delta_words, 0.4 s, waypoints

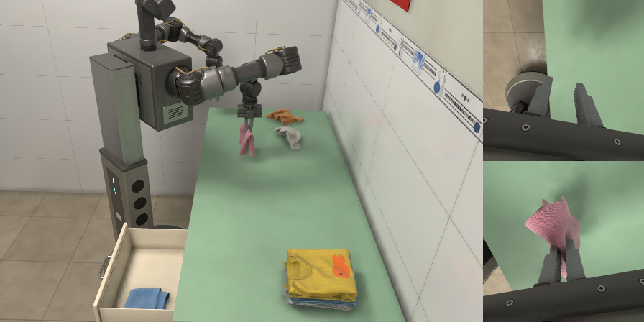R 62 909 1734, 0 100 0, 100 0 6, 9. L -121 936 2142, 0 100 0, 97 0 -23, 32. Base. Camera 1838, 2 53 85, 100 -3 0

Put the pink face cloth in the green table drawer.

R right 0 tipaway 0 close 4 L right 0 tipaway 0 B500500425
